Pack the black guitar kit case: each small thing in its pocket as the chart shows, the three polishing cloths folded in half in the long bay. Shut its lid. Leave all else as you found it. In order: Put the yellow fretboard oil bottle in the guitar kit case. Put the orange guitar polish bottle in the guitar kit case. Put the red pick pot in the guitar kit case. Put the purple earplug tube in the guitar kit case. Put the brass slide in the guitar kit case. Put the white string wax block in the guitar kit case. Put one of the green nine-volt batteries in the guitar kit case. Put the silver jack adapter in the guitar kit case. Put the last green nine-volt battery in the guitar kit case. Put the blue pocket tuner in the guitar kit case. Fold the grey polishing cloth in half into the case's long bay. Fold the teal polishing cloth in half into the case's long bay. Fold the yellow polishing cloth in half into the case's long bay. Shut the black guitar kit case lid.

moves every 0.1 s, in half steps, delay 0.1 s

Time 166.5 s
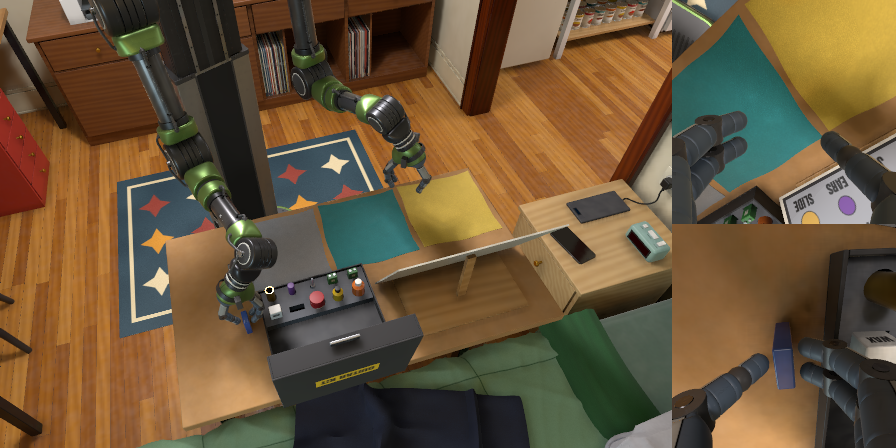C551 R432785409503600494594500534024t500479645i512520646m488520647e397717491 L541758496500600500590500457059t500539646i512462647m488463646e473721575

Rt500504500i500496500m500495500
Ri500495500
Rt500505500m500494500
Rt500505500i500495500m500494500
Rt500505500i500495500m500494500
Rt500499500i500495500m500497500
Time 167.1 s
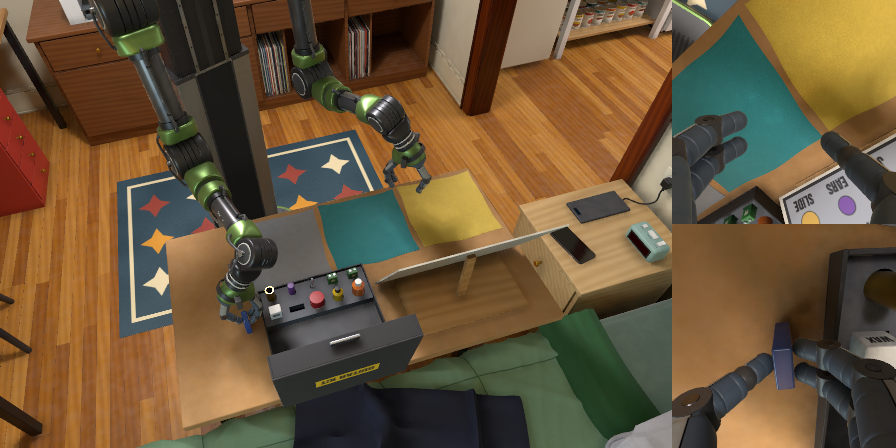C551 R432785409503600494594500534013t500484646i512515647m488514647e397717491 L541758496500600500590500457059t500539646i512462647m488463646e473721575

Rt500502499i500498499m500497499
Rt500506497i500497498m500495497
Rt500510496i500497498m500495497
Rt500509497i500496498
Ri500495498m500494498
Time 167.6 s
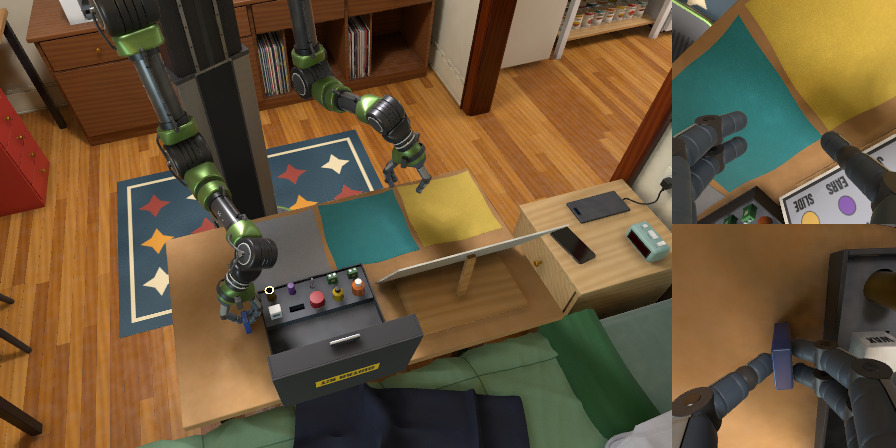C551 R432785409503600494594500534011t500485645i512514646m488513647e397717491 L541758496500600500590500457059t500539646i512462647m488463646e473721575

Rt500507498i500494498
hold
hold
R496488502498496501500
R496474502498490501500
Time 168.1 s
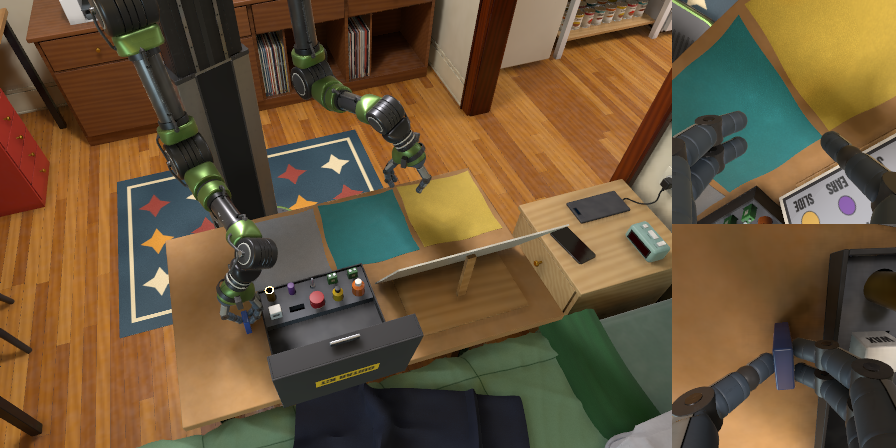C551 R432785409503600494594500534011t500486645i512514646m488513647e397717491 L541758496500600500590500457059t500539646i512462647m488463646e473721575

R497454503500484500500
R499440503500478500500
R499430503500476500500
R499426503500472500500
R506434504500468500500
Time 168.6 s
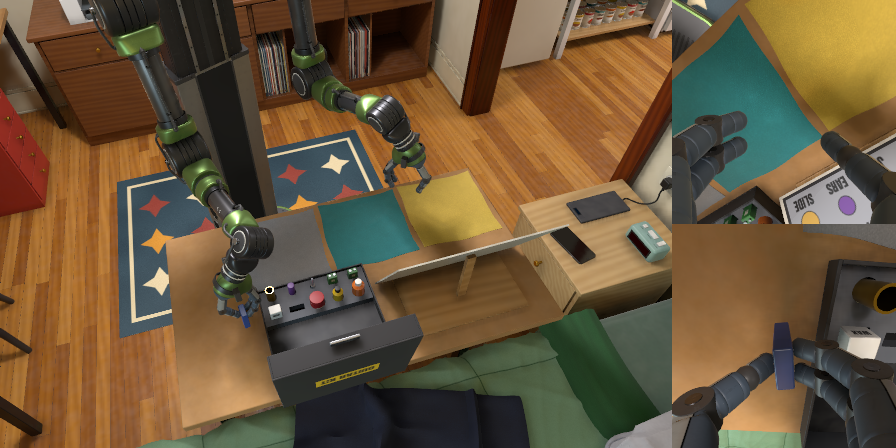C551 R432773409503600494588500547011t500486645i512514646m488513647e394718494 L541758496500600500590500457059t500539646i512462647m488463646e473721575

R514450507500464500500
R524470512500462500500
R529486512500460500500
R531494513500458500500
R533498512502458499500
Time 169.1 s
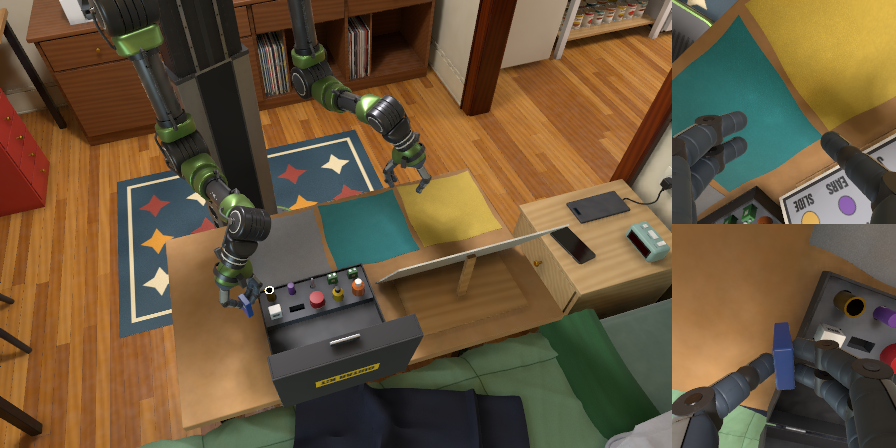C551 R436765410505600495572500569011t500486645i512514646m488513647e394719497 L541758496500600500590500457059t500539646i512462647m488463646e473721575

R534500514502460499500
R534502514501460497500
R532502515501460497500
R532502515501458497500
R534500514500458500500
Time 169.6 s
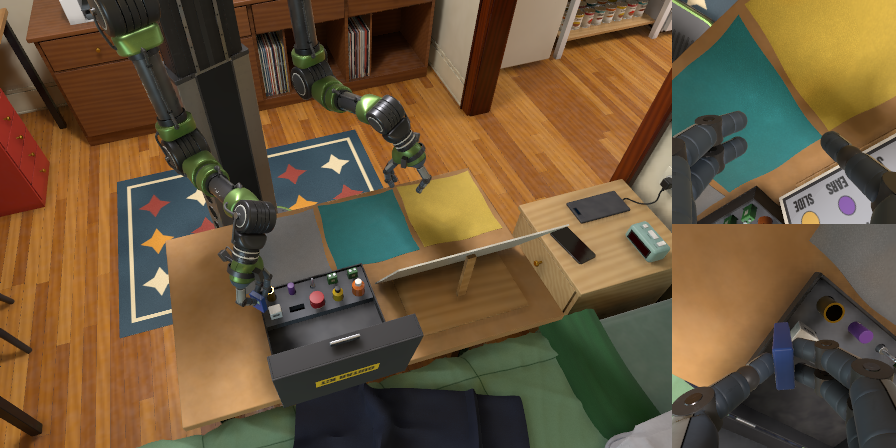C551 R444765412506600498548499588011t500486645i512514646m488513647e393719499 L541758496500600500590500457059t500539646i512462647m488463646e473721575

R536500513500458500500
R535500511500460500500
R533500512501460497500
R533500512501460497500
R534500514502458499500
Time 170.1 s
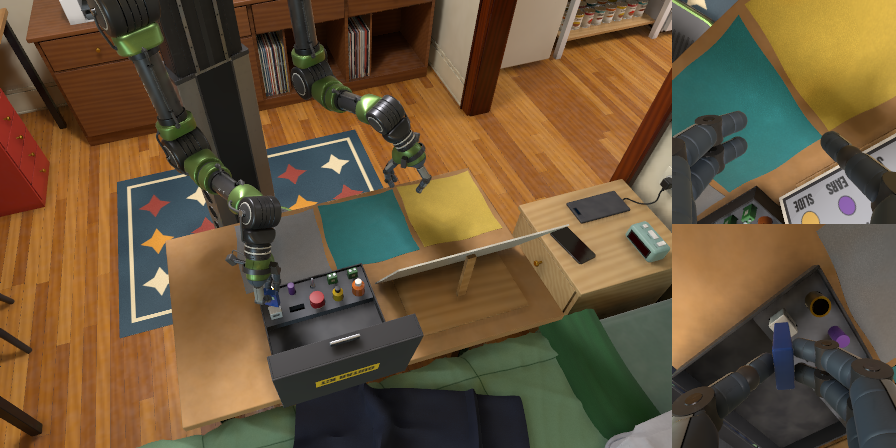C551 R452765415507600501518498598011t500486645i512514646m488513647e393719500 L541758496500600500590500457059t500539646i512462647m488463646e473721575

R534500514502458499500
R534500514502458499500
R531502513501460497500
R531504513499460498500
R527514513500466500500
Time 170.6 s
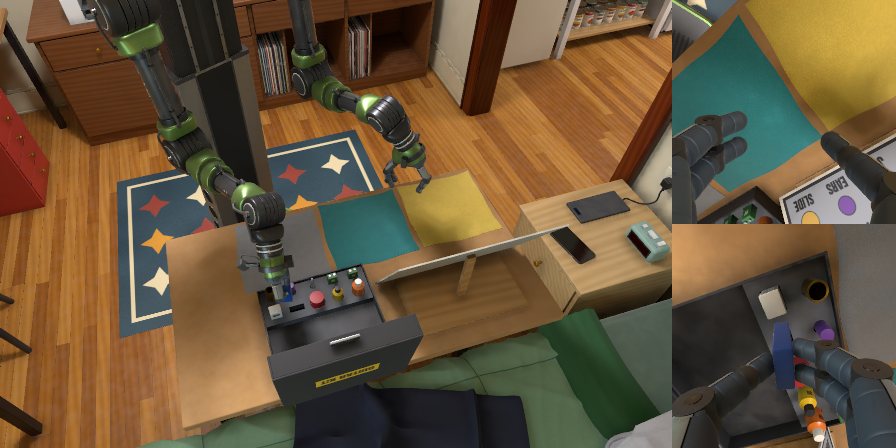C551 R460765417506600504487497599011t500486645i512514646m488513647e394719499 L541758496500600500590500457059t500539646i512462647m488463646e473721575

R524526512500472500500
R514542507502482499500
R506548504
R499544503
R499534503
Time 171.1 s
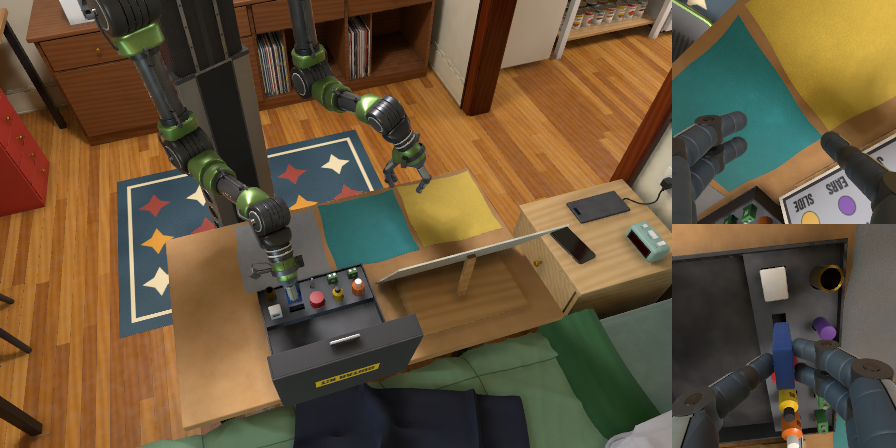C551 R464771419505600505471496596011t500486645i512514646m488513647e395719499 L541758496500600500590500457059t500539646i512462647m488463646e473721575

R499520503
hold
hold
hold
R497504503
R499506503
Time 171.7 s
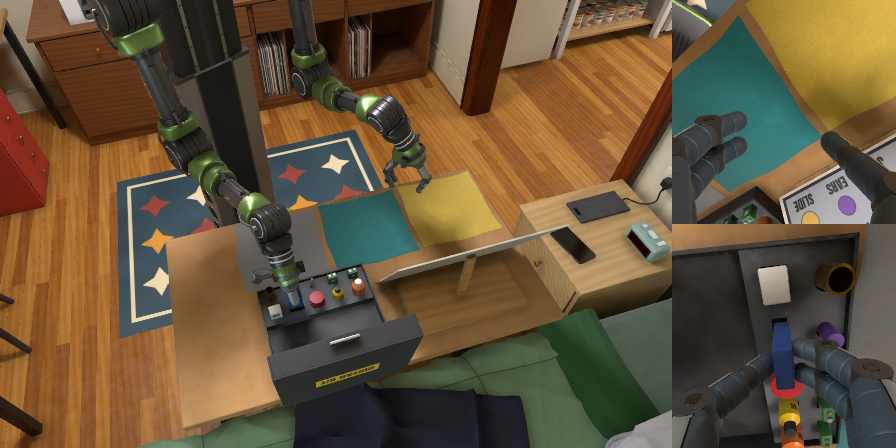C551 R464775419506600506471496596011t500486645i512514646m488513647e395719499 L541758496500600500590500457059t500539646i512462647m488463646e473721575

R499510503497498499500
R501512502
R499514503497498499500
R499512503
R499510503
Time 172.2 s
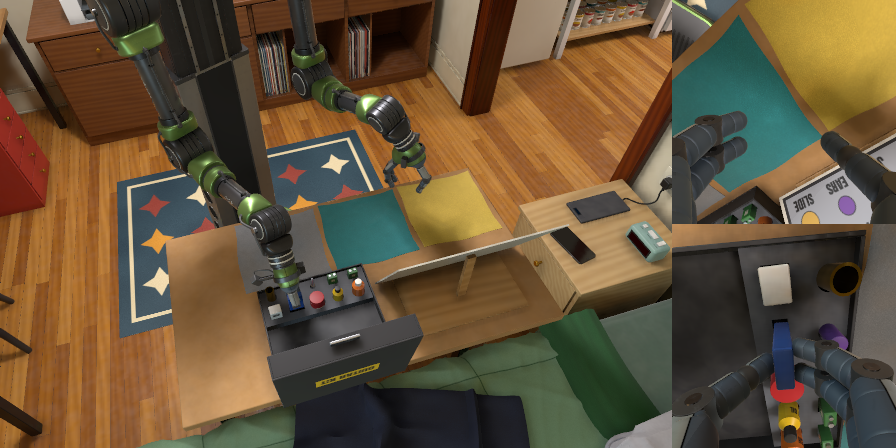C551 R464777419506600505470497595011t500486645i512514646m488513647e395719499 L541758496500600500590500457059t500539646i512462647m488463646e473721575

hold
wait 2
R498502501
R500502500
R500504500
R498506501
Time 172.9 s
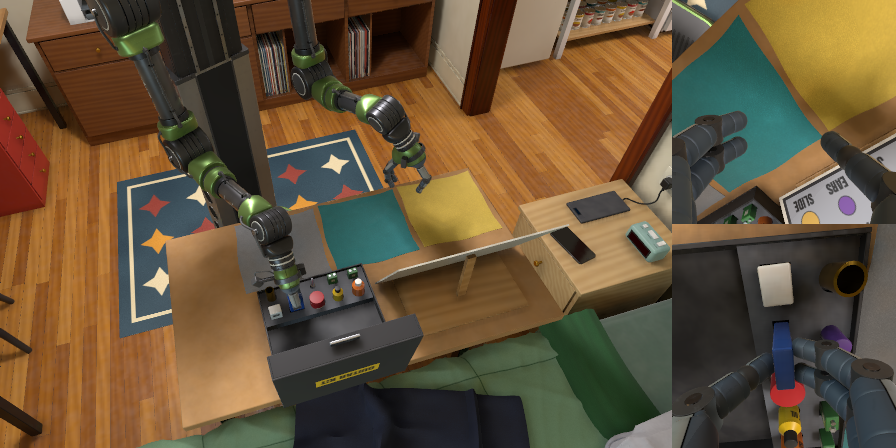C551 R464779419506600504470498595011t500486645i512514646m488513647e395719499 L541758496500600500590500457059t500539646i512462647m488463646e473721575

R499508503
R497508503
hold
hold
hold
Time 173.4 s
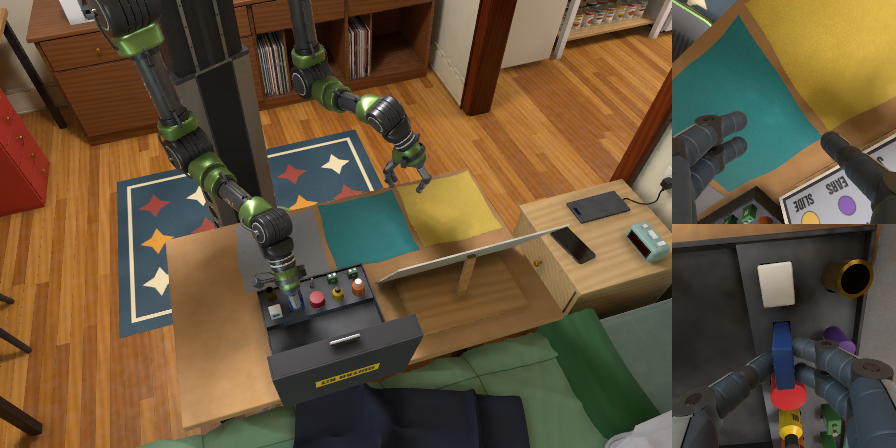C551 R464780418506600504470498595011t500486645i512514646m488513647e395719499 L541758496500600500590500457059t500539646i512462647m488463646e473721575

R498504501
R498508501
R498512501
R499512503
R499512503
R499510503
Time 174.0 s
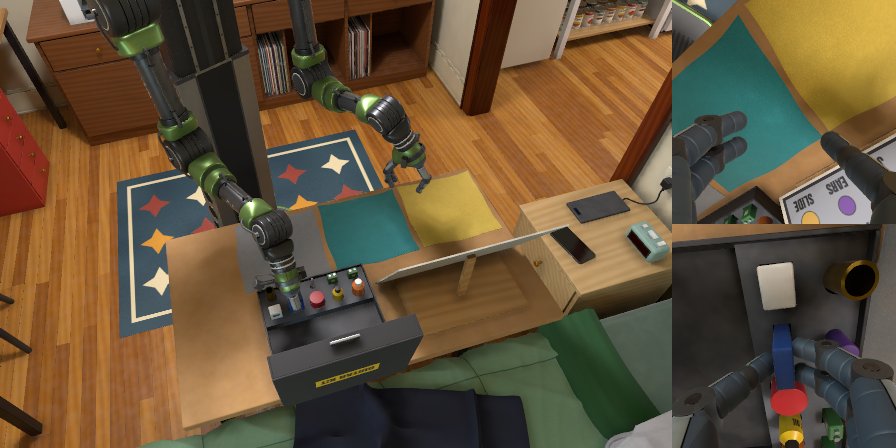C551 R464782418506600504470498595011t500486645i512514646m488513647e395719499 L541758496500600500590500457059t500539646i512462647m488463646e473721575

R499508503
R499506503
hold
hold
hold
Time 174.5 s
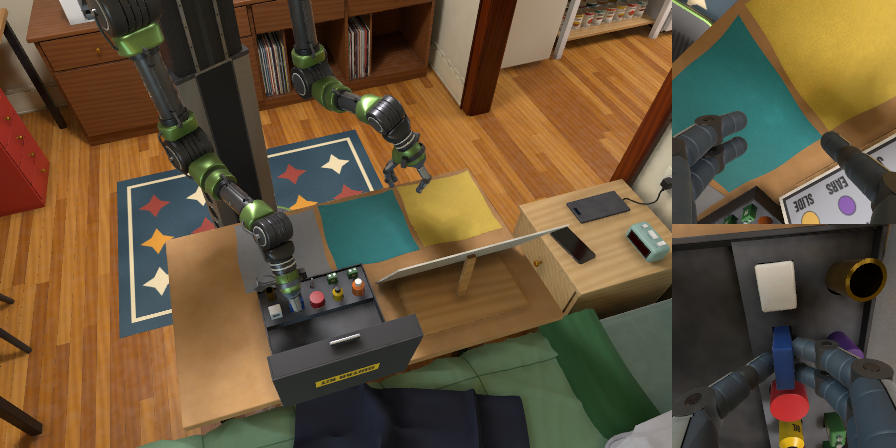C551 R464783418506600504470498595011t500486645i512514646m488513647e395719499 L541758496500600500590500457059t500539646i512462647m488463646e473721575

R496502502t500505498i500495498m500495498
Rt500502499i500498499m500498499
Rt500499500i500501500m500501500
R499500503t500498500i500502500m500502500
Rt500497500i500504500m500503500
Rt500496500i500504500m500504500
Rm500505500
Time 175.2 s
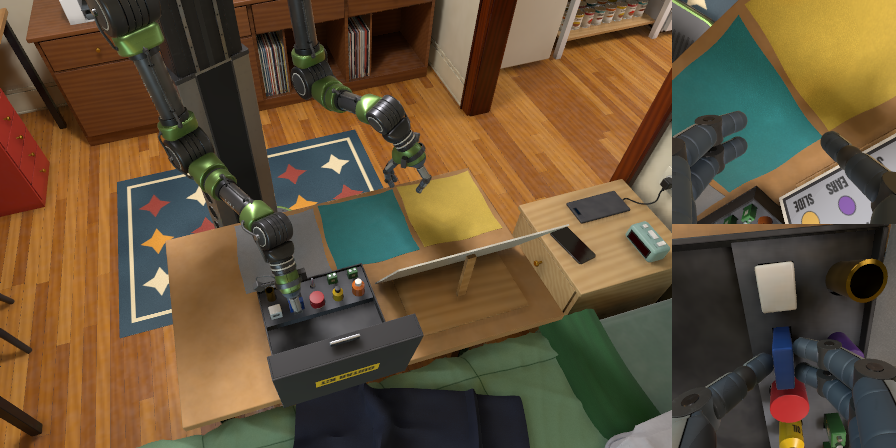C551 R464783418506600504470498595017t500482645i512517646m488516647e395719499 L541758496500600500590500457059t500539646i512462647m488463646e473721575

Rm500503500
hold
Rt500499500
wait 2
R498486501 L490500502
R498468501 L479500502t500499500
R497444503 L463498500
